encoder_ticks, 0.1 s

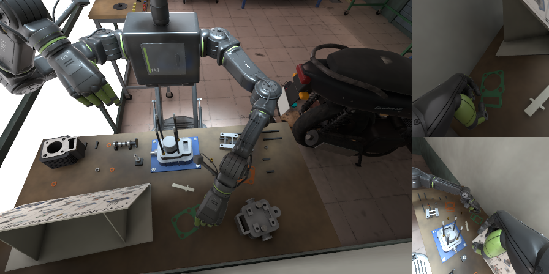R joints 101 38 -49 98 98 -96 36, 429 -103 1141, -14 21 -97, 82 57 0, 11, tips 15 28 124, 16 64 126, 6 43 74, -10 40 66, -21 39 59. L joints 86 28 -90 63 89 -46 2, 662 115 824, 1 -8 -100, -83 55 -5, 7, tips 17 -31 106, 18 -62 108, 7 -44 74, -10 -40 66, -21 -39 59. Torso joints 296. Base. Camera 797 87 1498, -55 8 -83, 9 100 3
3195,2478,1488,3158,3167,952,2457,11,15,28,124,16,64,126,6,43,74,-10,40,66,-21,39,59,3024,2370,1023,2770,3066,1523,2071,7,17,-31,106,18,-62,108,7,-44,74,-10,-40,66,-21,-39,59,296,0,0,2048

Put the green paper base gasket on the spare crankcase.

3197,2476,1488,3155,3168,950,2457,11,15,28,124,15,65,126,6,43,74,-10,40,66,-21,39,59,3061,2374,955,2817,2968,1548,2294,7,18,-31,106,19,-63,108,7,-44,73,-10,-40,66,-21,-39,58,295,0,0,2048
